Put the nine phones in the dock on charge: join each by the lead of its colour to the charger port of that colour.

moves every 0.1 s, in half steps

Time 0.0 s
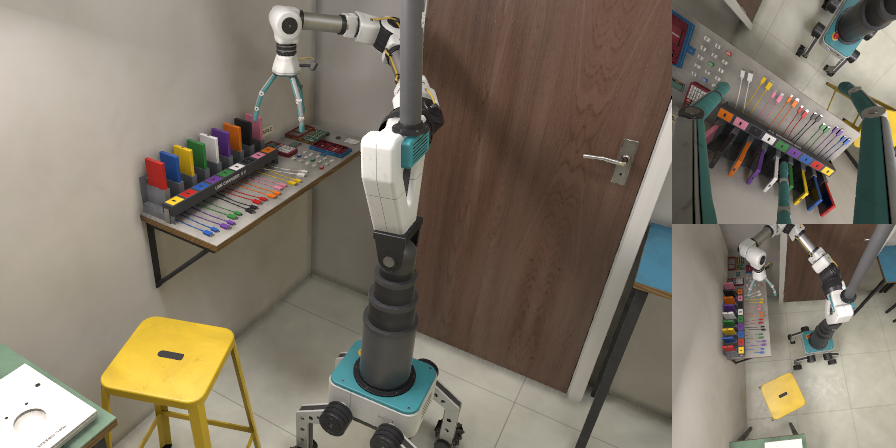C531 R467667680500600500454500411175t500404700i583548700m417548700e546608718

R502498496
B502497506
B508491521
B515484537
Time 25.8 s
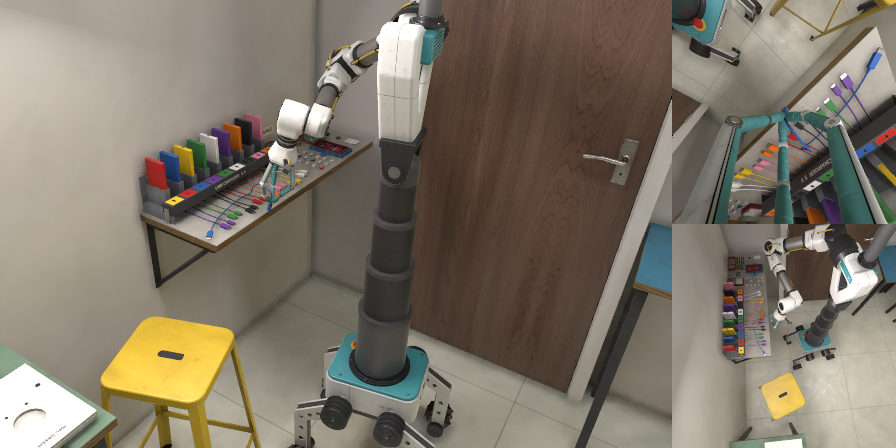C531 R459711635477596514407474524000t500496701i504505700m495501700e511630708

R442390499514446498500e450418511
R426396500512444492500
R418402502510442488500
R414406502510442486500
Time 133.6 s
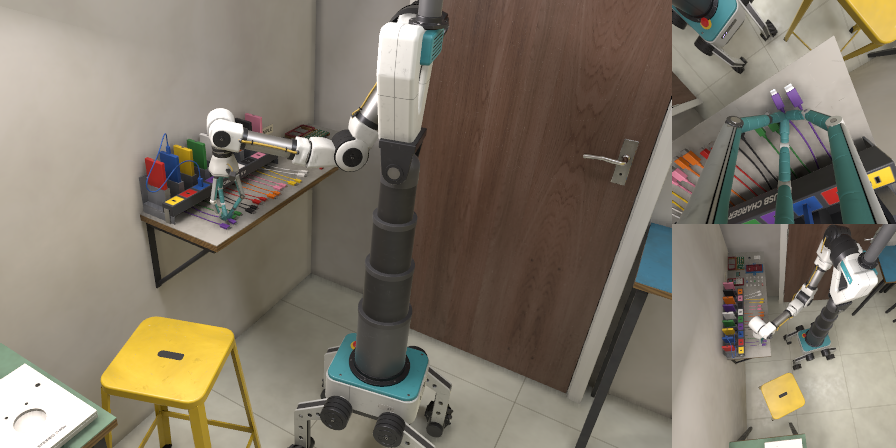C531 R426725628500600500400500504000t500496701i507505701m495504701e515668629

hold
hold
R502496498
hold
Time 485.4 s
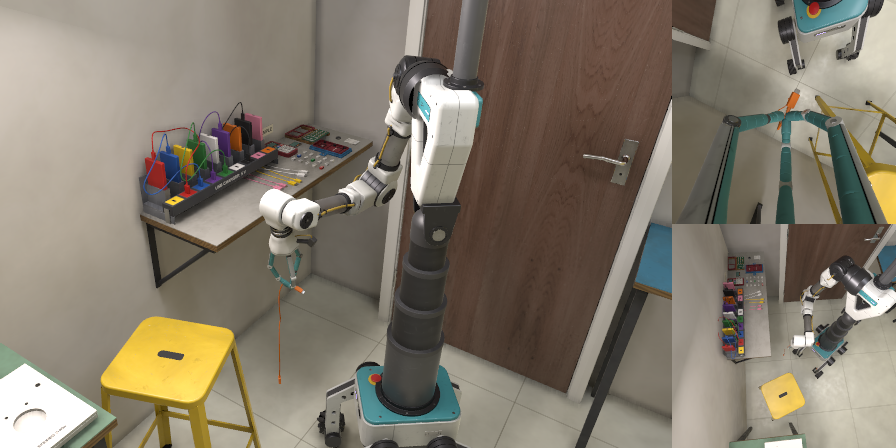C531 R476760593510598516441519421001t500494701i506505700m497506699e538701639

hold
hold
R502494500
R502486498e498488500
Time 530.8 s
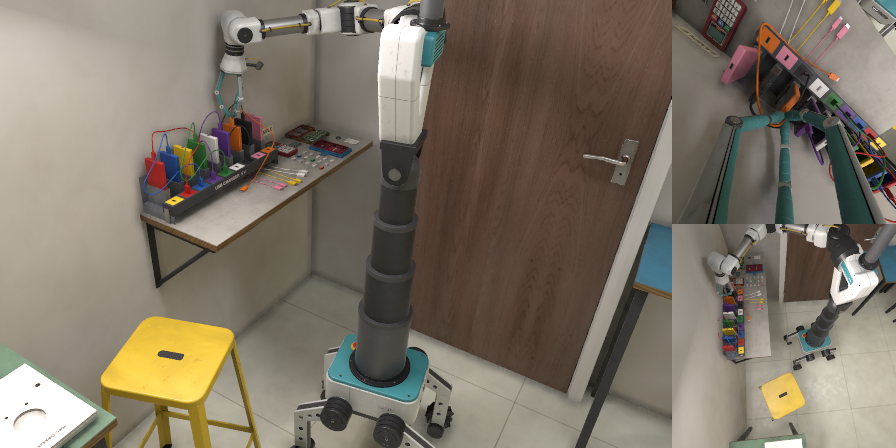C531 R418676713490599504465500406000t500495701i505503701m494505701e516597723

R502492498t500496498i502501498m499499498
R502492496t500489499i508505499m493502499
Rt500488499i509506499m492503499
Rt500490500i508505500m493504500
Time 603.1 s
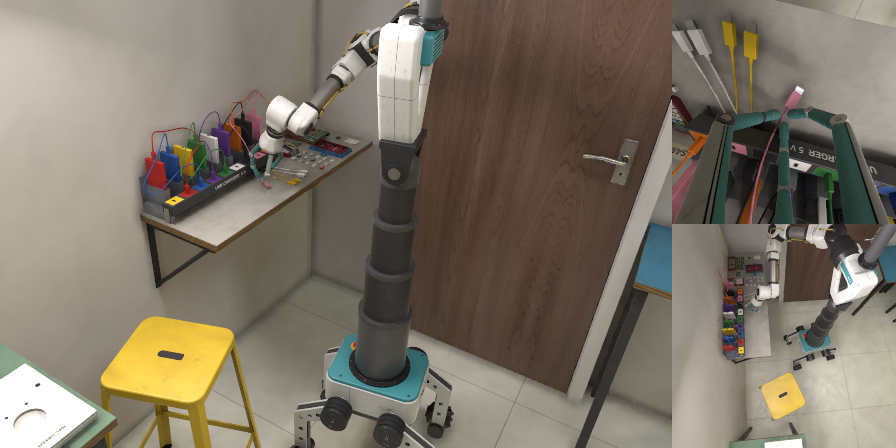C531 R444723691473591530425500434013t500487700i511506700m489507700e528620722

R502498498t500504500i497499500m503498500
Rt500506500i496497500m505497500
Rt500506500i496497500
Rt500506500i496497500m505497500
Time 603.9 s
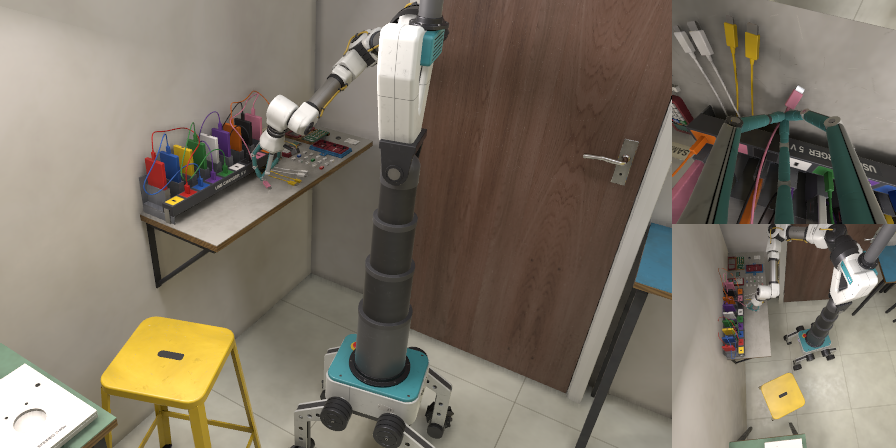C531 R445722691473591530425500434000t500496701i506504701m495504701e529620722

R512470492i493495498
R508478494i496497498m505496497
Rt500510496i490494495m511493494
Rt500502498i497498498m503497497
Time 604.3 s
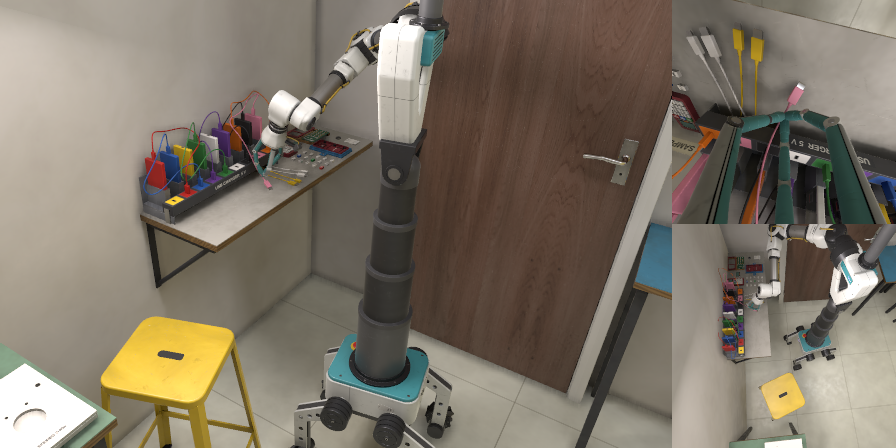C531 R446718690473591530425500434000t500496701i505504701m495504701e530618723

hold
Rt500503498i496497498m504496498
Rt500506498i492495497m508495497
Rt500507498i491495497m509495497
Rm508495497
Rt500506498i493496497m507495497
Rt500505498i494496497m506496497
hold
hold
Ri493496497m507496497
Ri492495497
hold
hold
Ri493496497
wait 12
Rt500505497
hold
hold
Rt500504498i494497497m506497497
Rt500498499i499500498m501500498
Rt500493500i505504499m495503499
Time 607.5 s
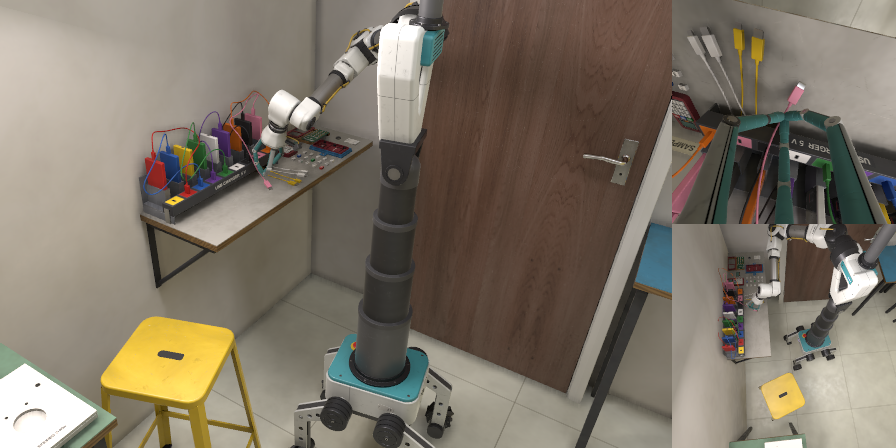C531 R446718690473591530425500434000t500494699i505503700m495504700e530618723

Rt500491500i507505500m493504500
Ri506504501
Rt500497500
R500502498i501500500
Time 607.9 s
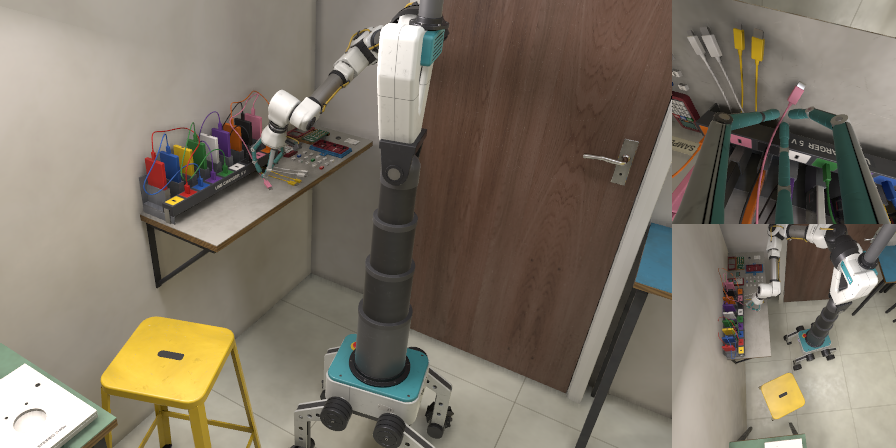C531 R446718690473591530425500434015t500486699i512508700m489507700e530618723

R498510496t500501501i500499500
R496518496
R494522496i499499500m501499500
R494524498t500501500
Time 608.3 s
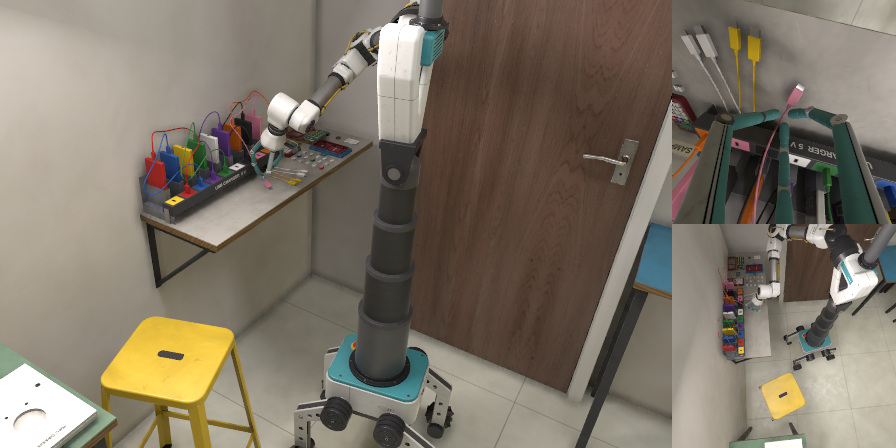C531 R446721690473591530425500434015t500486700i512507700m488507700e529620722

R494524502e492504496
R496518504
hold
hold
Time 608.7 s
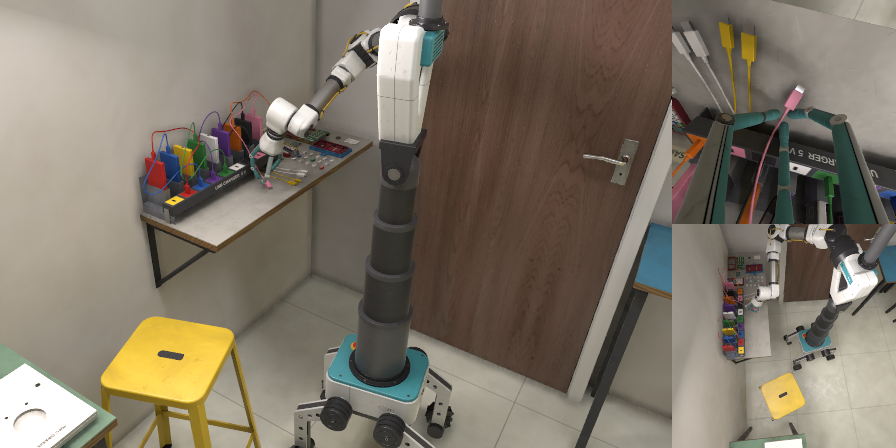C531 R445724691473591530425500434013t500487700i511507700m489507700e528620722

hold
Rt500506500i495497500m505497500
hold
Rt500506500m505497500
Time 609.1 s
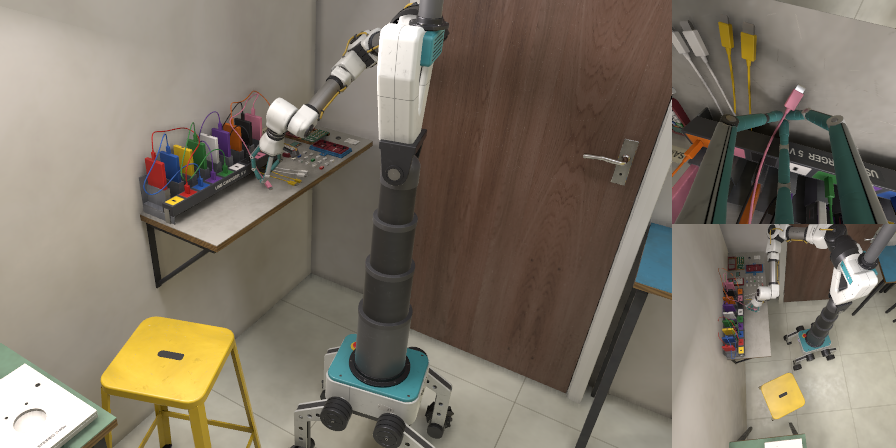C531 R445725691473591530425500434003t500492700i507504700m493504700e528620722

Rt500506500i495497500m505497500
R504492496t500506500m505497500
R508482494t500507499i495497499m506496499
R510474492t500507499i493496499m507495499
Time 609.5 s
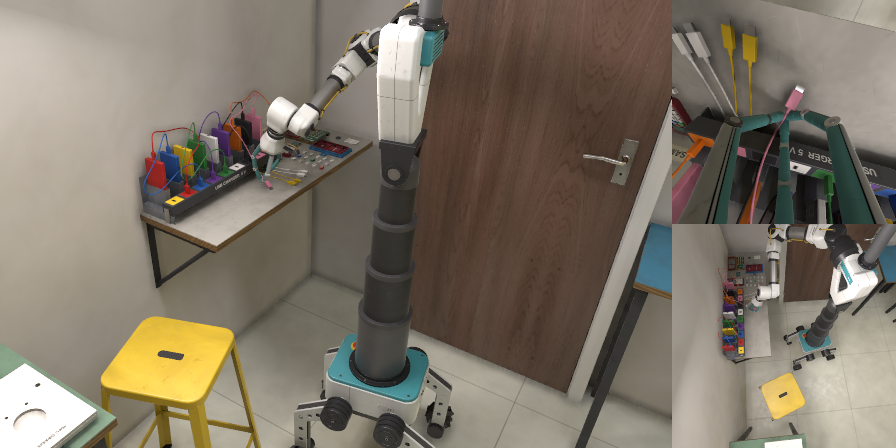C531 R445723691473591530425500434000t500495701i506504701m495504701e528620722

R512470490
R510474490t500505498i496497498m504496498
Rt500511496i490493495m511493495
Rt500512495i489492494m512492494
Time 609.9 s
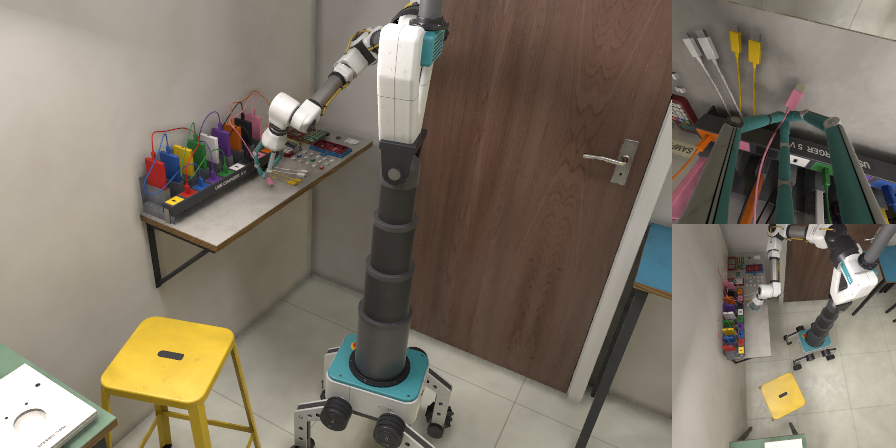C531 R447720690473591530425500434000t500495701i505504701m495504702e529619723

Ri489492495
hold
Rt500510497i491493496m509492496
hold
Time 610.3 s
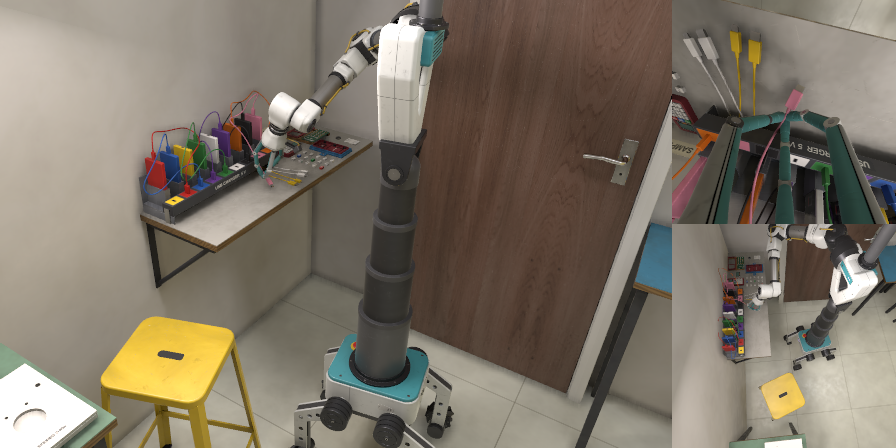C531 R447720690473591530425500434000t500496701i505504701m496504701e529619723

R504496496
R516498490498496498500
R536498483496492494500
R559500473492484490500
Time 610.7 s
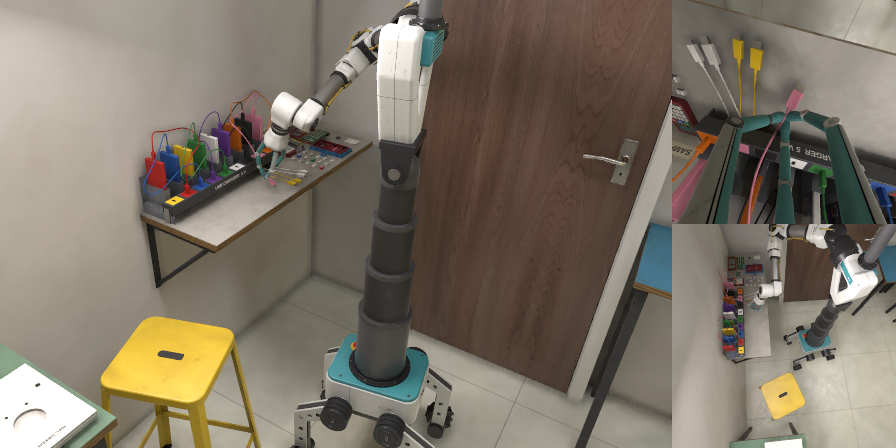C531 R450720688474592528426500432000t500496701i505504701m496504701e531618723

R579498466490480488500
R593500458486474484500
R603504454486472484500e557478523
R607516453494472494500e562492517
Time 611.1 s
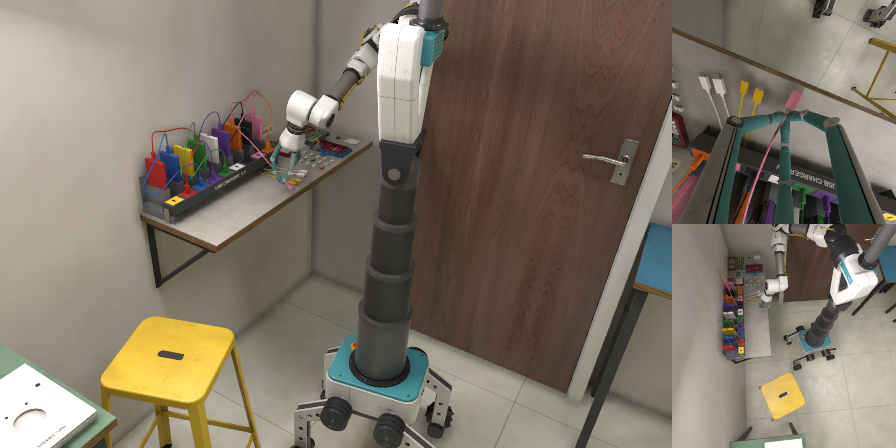C531 R465721681478596518437501422000t500496701i505504701m496504701e539616727

R603532452504474508500
R591554456519480528500
R573566462529486545500
R551568471533490553500
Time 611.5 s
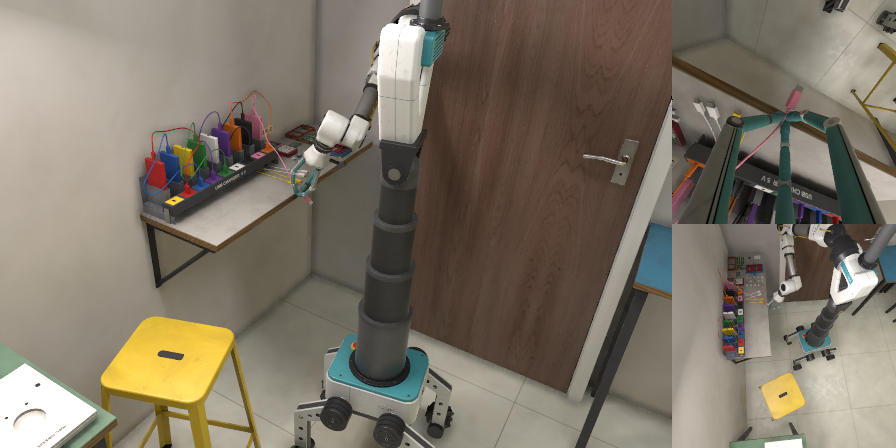C531 R479730675462589526446501416000t500496701i504504701m496504701e548623726

R529562479533494555500
R512550486529496551500e511576458
R502536492523496541500
R498520496515498526500t500505497i495495497m505495497
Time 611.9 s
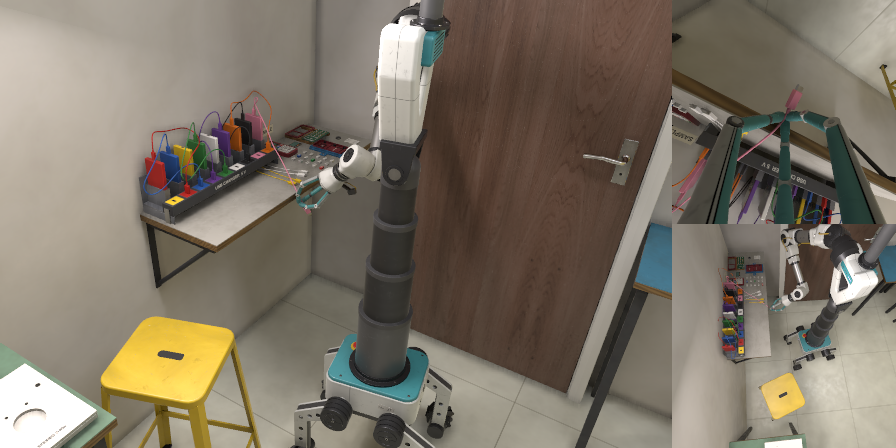C531 R479737674439570538448501415000t500496701i504504701m496504701e550637718

Rt500495498i504500498m496500498
R500502498502500506500t500486498i511505498m488505498
Rt500485499i513506499m488506499
Rt500487500
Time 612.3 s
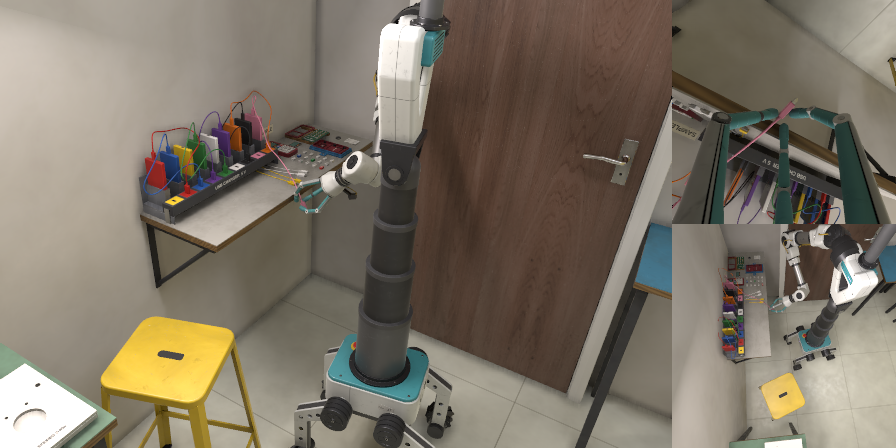C531 R479738674436567539448500414023t500481699i515509699m485509699e550640716

Rt500496500i504502501
hold
Rt500502500
hold
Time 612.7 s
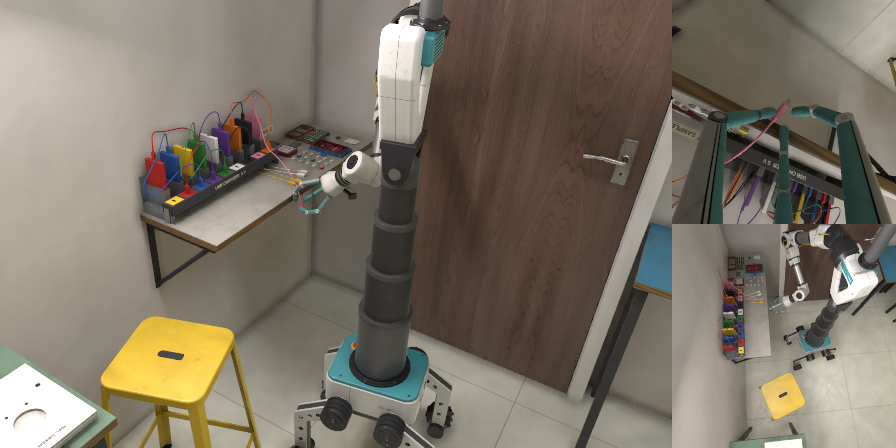C531 R479738674436567539448500414028t500479699i518510700m483510700e550640716

hold
hold
hold
R500498500496496498500t500503500i497498500m502499500
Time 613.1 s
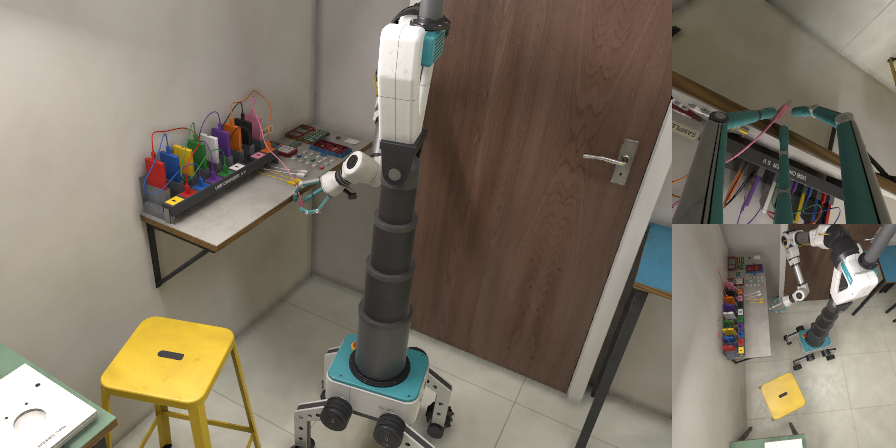C531 R479738674436567538448500414027t500480699i517510700m483510700e550640716

R500498502490492496500t500505499i493496498m507496498
R502498506482488494500t500502500i498499500m502499500
R502498508476484493500t500504499i494497498m506497498
R502498512470480491500t500500501i501501501m498501501
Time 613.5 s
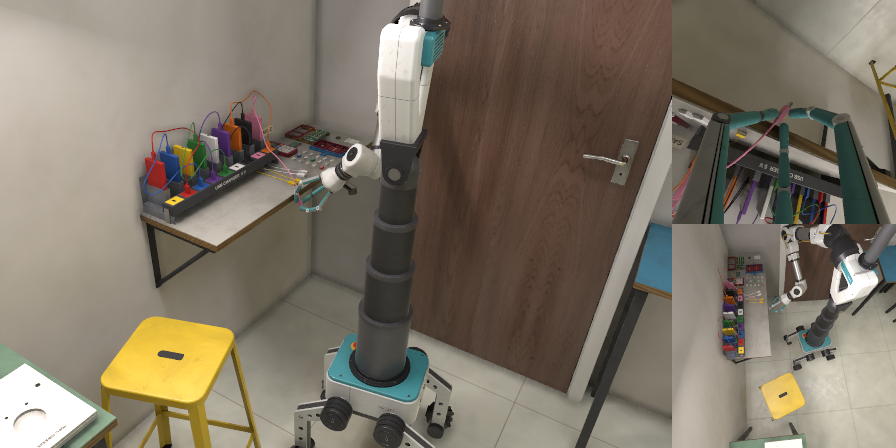C531 R479738675436572527454493411015t500485699i512507699m489507698e553634721

R502498512466478489500t500501501i500500501m499500501
R502498512466480489500t500503499i497498499m503498499
R500500512470480491500t500501500i501500500m499500500
R500500510476484493500t500499500
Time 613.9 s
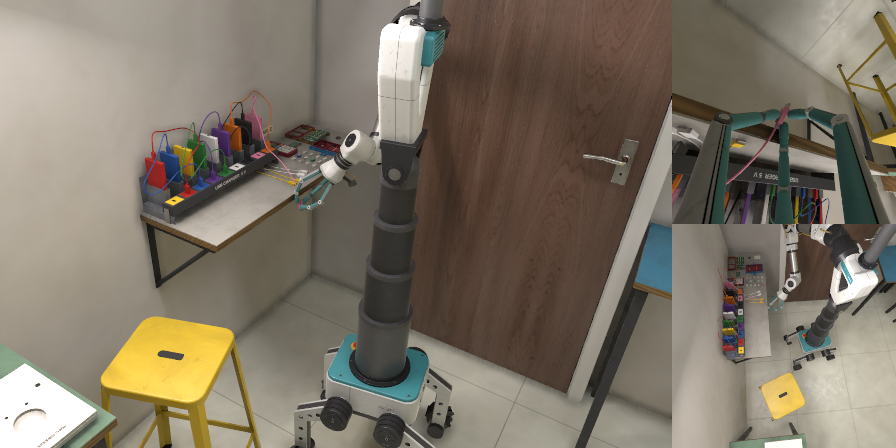C531 R479739676439579505464478409015t500486699i512507699m489506699e559623727

R500498508480488494500
R500498504488492496500t500499500
hold
hold
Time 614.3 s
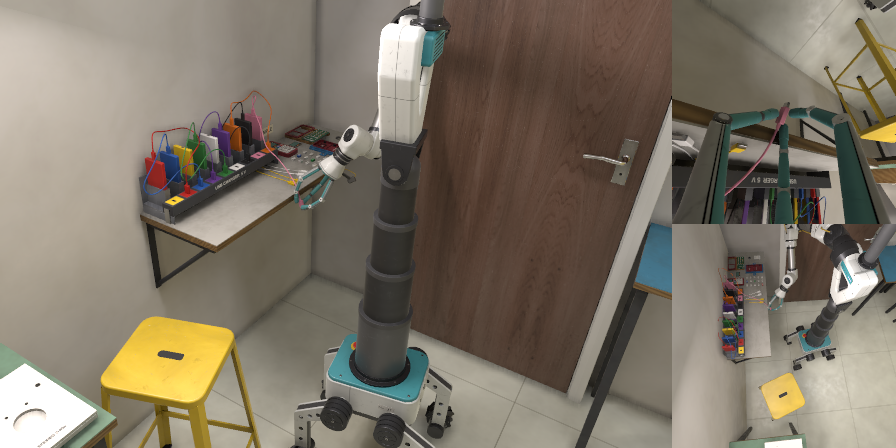C531 R479739677441580497467473410018t500484700i513508699m487507699e562618728

Rt500503500i498499500m502499500
Rt500505500i496498500m504498500
Rt500505500
Rt500501500i496497500m504498500
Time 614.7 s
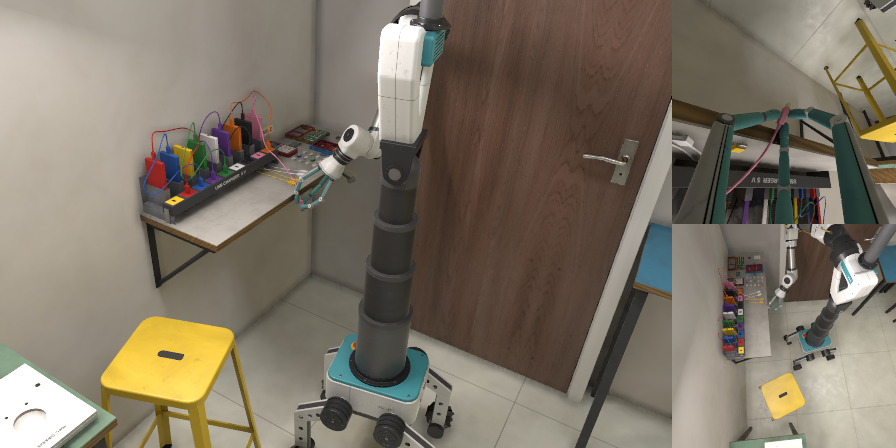C531 R479739677441580497467473409013t500488700i511507700m489507699e562618728

Rt500499500i496497500m499500500
Ri495497500
Rt500507498i496497498m505496498
Rt500516494i488493494m515491494
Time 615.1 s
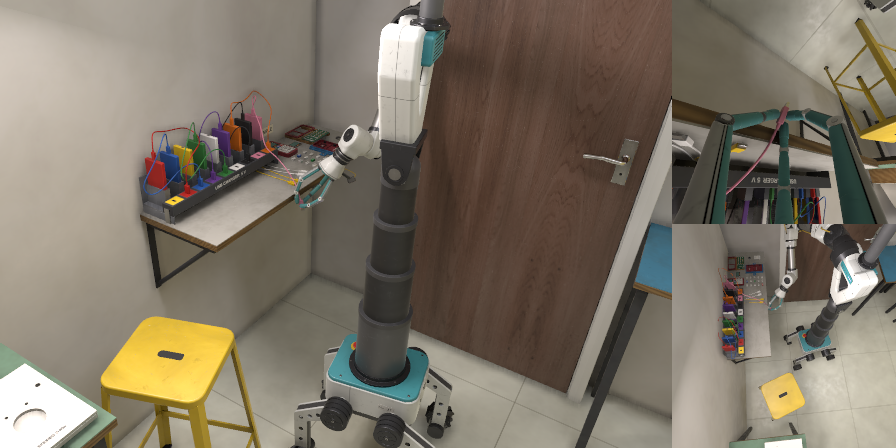C531 R479739677441580497467473409009t500487700i507505699m491506699e562618728

Rt500522492i481488490m523487490
Rt500521492i481485490m519486491
Rt500520492i483484490m516485491
Ri484483490
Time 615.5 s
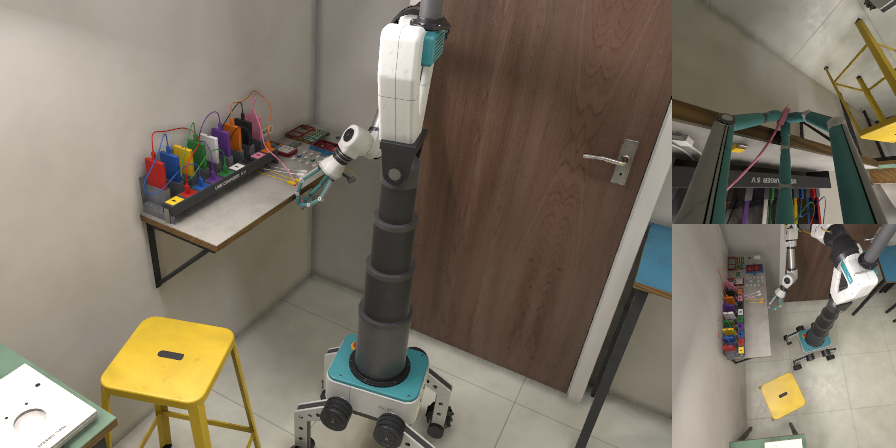C531 R479739677441580497467473409004t500490699i504506698m495505698e562618728

Rt500519493
Ri485483491m515485492
hold
hold
Ri486482491m514484492
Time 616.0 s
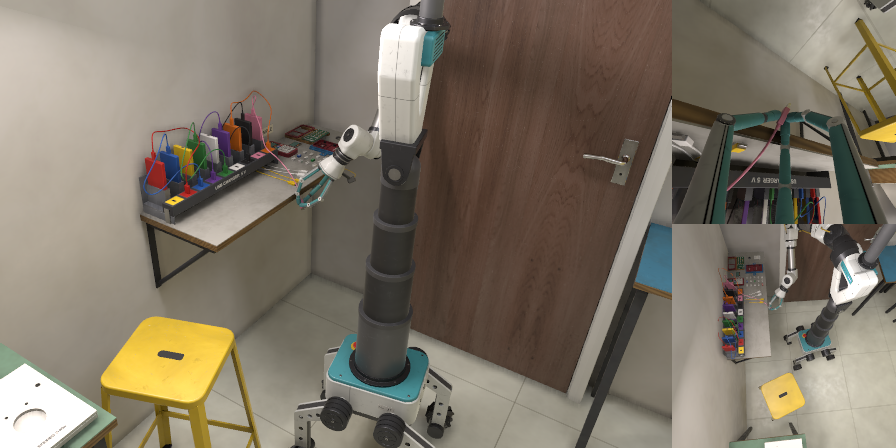C531 R479739677441580497467473409003t500489699i504505698m495505698e562618728

Re524508497
R500496496e540516491
Rt500520492i481487490m518487490e552522487
Re552520487
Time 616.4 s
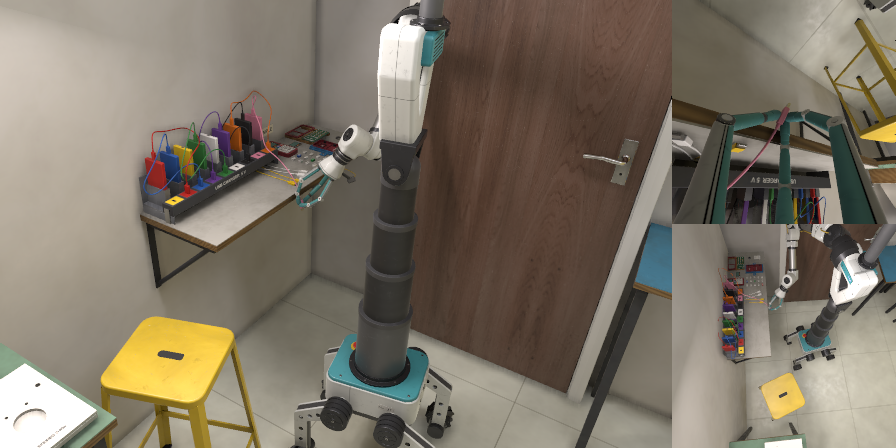C531 R479739676441580497467473410003t500489699i504505698m496505698e567621727

Re550522485
Re550522483
Re550522483
Re548524481
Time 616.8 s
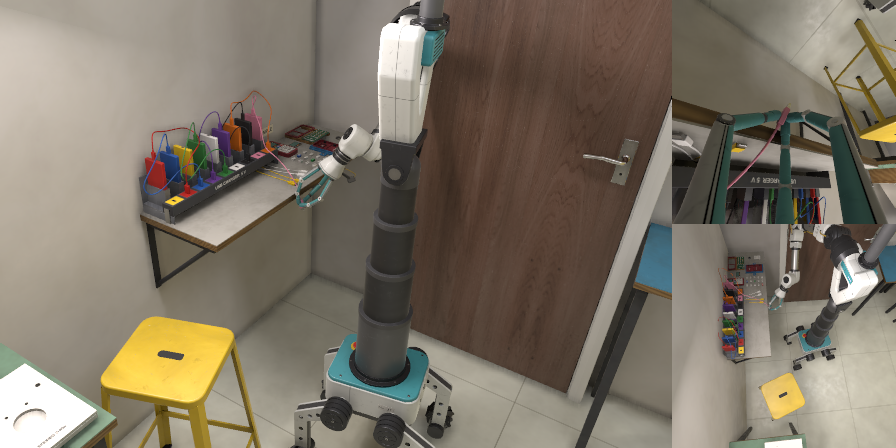C531 R479739676441580497468473409003t500489699i504505698m496505698e575625724

Re549524479
Re549524477
Re547526473
Re549526471
